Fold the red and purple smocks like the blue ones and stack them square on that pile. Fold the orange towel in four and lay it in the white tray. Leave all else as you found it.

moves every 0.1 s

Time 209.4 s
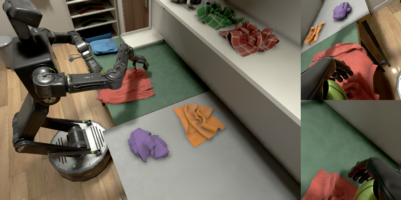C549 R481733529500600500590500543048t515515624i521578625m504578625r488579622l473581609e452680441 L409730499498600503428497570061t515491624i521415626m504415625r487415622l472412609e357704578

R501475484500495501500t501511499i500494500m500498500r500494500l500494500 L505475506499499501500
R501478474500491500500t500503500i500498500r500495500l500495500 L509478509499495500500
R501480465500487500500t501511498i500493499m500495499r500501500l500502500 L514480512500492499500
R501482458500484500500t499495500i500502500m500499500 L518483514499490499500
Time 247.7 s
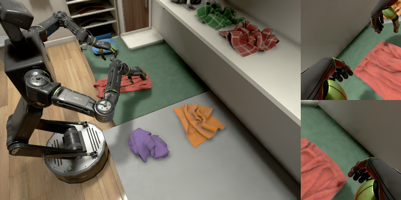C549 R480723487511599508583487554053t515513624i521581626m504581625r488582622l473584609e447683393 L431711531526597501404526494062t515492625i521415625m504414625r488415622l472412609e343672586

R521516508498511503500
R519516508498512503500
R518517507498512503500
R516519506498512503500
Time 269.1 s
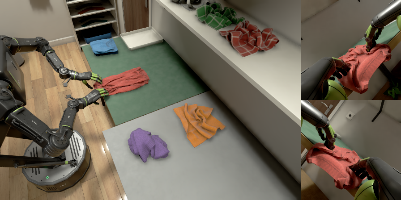C549 R417752474538582543554442562080t515500624i521595625m504594625r487594622l472595607e390710363 L404751504558581501419558499080t515500625i521405625m504405625r488405622l473408608e305705557

Rm501500500 Lm499501501
Li500502501
Rt500505500i500494500m500495500r500495500l500495502 Lt500496500i500507501m500506501r500505500l500506501
Li500506500m500505500l500506501
R500499500m500495500r500495500l500495502 L499501499t500496500m500505500r500505500l500504500
R499499500t500504500i500494500m500495500r500495500l500495501 Lt500496500i500505500m500505500r500505500l499499499
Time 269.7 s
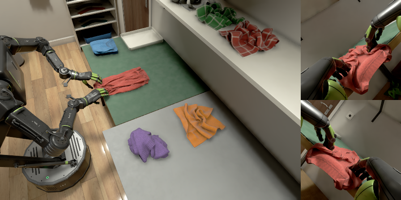C549 R418752474538582543554442561073t515504624i521592625m504592625r487590622l472590609e390710363 L404751504558581501419558499075t515497625i521407625m504407625r488409622l474417611e305705557

R498498499t500504500i500494500m500495500r500495500l500496500 L498500499t500496500i500507501m500505500r500505500l499497498
R498498499t500504500i500493500m500495500r500495500l500497500 Lt500496500r500505500l499497498
Rt500504500i500493500m500495500r500495500l500497499 L498500499t500496500m500505500r500505500l499492498
R499499500t500504500i500493500m500495500r500495500l500496500 L498500499t500496500i500501500m500505500r500505500
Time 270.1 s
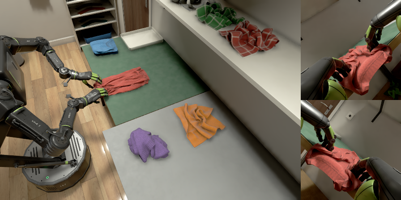C549 R417751474538582543554442562064t515509624i521587625m504588625r487584622l472584609e391710363 L404750504558582501419558499068t515492625i521409625m504409625r487415622l473416611e305704557

R499498500t500504500m500495500r500495500l500496500 L498500499t500496500i500499500m500505500r500505500
Rt500504500i500494500m500495500r500495500l500495500 L498499499t500496500i500499500m500505500r500505500
R498498499t500504500i500494500m500495500r500495500 Lt500496500r500505500
Rt500504500m500495500r500495500l500496500 L499499499m500505500r500505500
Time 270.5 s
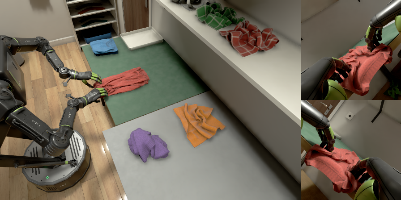C549 R417750474538582543554442562055t515513624i521582625m504584625r487579622l472578609e391709363 L404750503558582501418558499063t515487625i521408625m504411626r487419622l472410609e305704557

R499498500t500504500i500495500m500495500r500495500l500495500 L499498499t500497500m500505500r500505500
R499498500t500504500i500495500m500495500r500495500l500495500 Lt500497500m500505500r500505500
R499498500t500504500i500495500m500495500r500494500l500495500 L499498499t500497500m500505500r500505500
R499498500t500504500i500495500m500494500r500494500l500495500 Lt500497500m500505500r500505500
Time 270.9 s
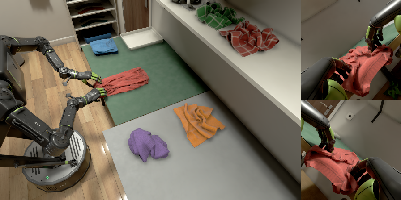C549 R417750475538582543554443562046t515518624i521579625m504580626r487574622l472573609e391709363 L404749503557582501418557499058t515484625i521408625m504414626r487423622l472410609e306704557

R499498500t500504500i500495500m500494500r500494500l500495500 L499498499t500497500m500505500r500506500
R498498500t500504500i500495500m500494499r500494500l500495500 L499498499t500497500m500506500r500506500
R498498500t500504500i500495500m500494499r500494499l500495500 L499498499t500497500m501506499r500506499
Rt500504500i500495500m500494499r501493499l500495500 L499498499t500497500m501506499r500507499
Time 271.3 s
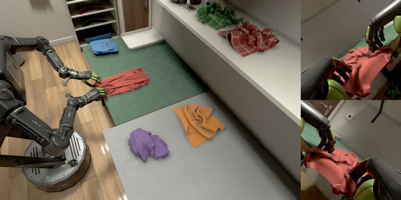C549 R417749475538582543554443562037t515523625i520575625m504575625r487568622l472566609e391709363 L404749503557582501418557499052t515481625i521408625m504419626r487428622l472410609e306704557

R499498500t500505500i501495500m500495500r501493499l500495500 Lt500497500m500506499r500507499
Rt500505500i501495500m500495500l500495500 L499498499t500497500m500505500
R499498499t500505500i500494500m500494500r500494500l500495500 L499498499t500497500m500505500r501506500
R498498499t500505500i500494500m500494500l500495500 L499498499t500497500m500505500r501506500
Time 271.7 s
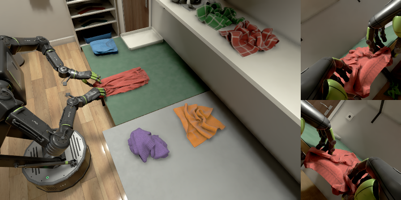C549 R417748475538582543554443562027t515528625i521570626m504571626r488562622l472560609e391709363 L404748503557582501418557499046t515477625i521408625m504423626r487433622l472410609e306703557

R498498500t500505500i500493500m500493500r500494500l500495500 L499498499t500496500m500506500r500506500
R499498500t500505500i500493500m500493499r500493499l500494500 L499498499m500506500r500507499
Rt500505500i500492500m500492499r500493499l501494500e504497501 L499498500t500496500m500506500r500507499
R499499500t500505500i500491499m500492499r500493499l501494500 L499498500t500496500m500507499r500507499
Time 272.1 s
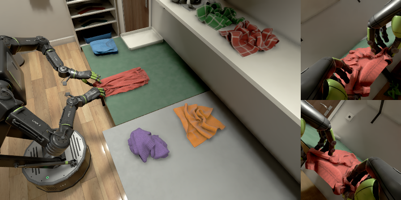C549 R417748475538582543554442562016t515534625i521565627m504565626r487556622l472553609e392708363 L404748503557582501418557499040t516473625i521408625m504428626r487438622l472410609e306703558

R499499500t500506500i500490499m500493499r500494500 L499498499t499496500m500507499r500507499
R498499499t500506500i500490499m501492499r500494500 L499498499t499496500m500507499r501507499
R498499499t500507500i500494499m501492499r501494499 L499498500t500496500m500507499r501507499
R498499499t500509499i499497498m500492499r501495499 L499498500t500496500m500507499r500507499
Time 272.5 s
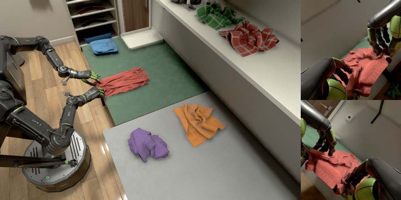C549 R417747475538582543554442562007t515537626i522559627m504560627r487550623l473549609e393708363 L404747503557582501418557499033t515469625i521408625m504433626r487443622l472410609e306703558

Rm500494498 Lt500496500m500507499r500507499
R499500500t500509497i499493498r500500499l500502500 L499499500t500496500m500506500r500507499
Rt501516494i499487497m501493497 Lt500495499m500507499r501507499
Rt503524489i499482494m501491495 L499500500t500495500m501507499r501507499
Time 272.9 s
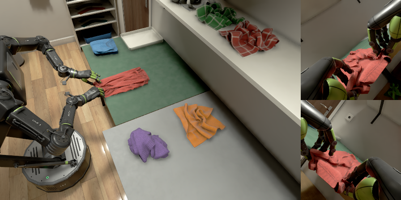C549 R417746475538582543554442562002t515541625i521559627m504559627r487549622l473550609e393708363 L404746502558582501418558499026t515464625i521408625m503437627r487447623l472410609e306703558

Rt503527487i499481493m501490495 Lm501508499r501503499
Rt503527487 Lt500497500m501503499
Lt500494500m500502498
Lt500493499r500501499
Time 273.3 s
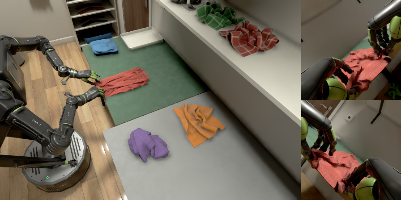C549 R417746475538582543554442562001t515542625i521558627m504558626r487549621l473551609e393707363 L404746503558582501418558499022t515460625i521408625m504438627r488449623l472410609e306703558

hold
Lt499495499
Lt499497500m500503499
hold
Lt500495498i500505500m500506498r500489500
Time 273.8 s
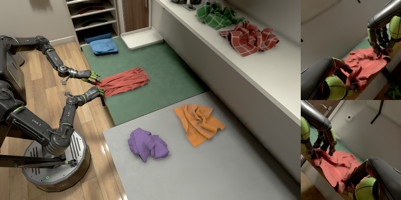C549 R417746475538582543554442561001t515542625i521558627m504558626r487549621l473551609e393708363 L404746502558582501418558499017t515455625i521408625m504437626r487448623l472410609e306703558

Lt501485494i500510500m501509497r500484499
Lt502477490i500514500m501511496l500501500
R498500499500499500500 L499500500500499499500t502475488i500513499m501513495r500493499
R498499499501499500500 L498499500t502478490i500510499m501515495r500503499l500501500
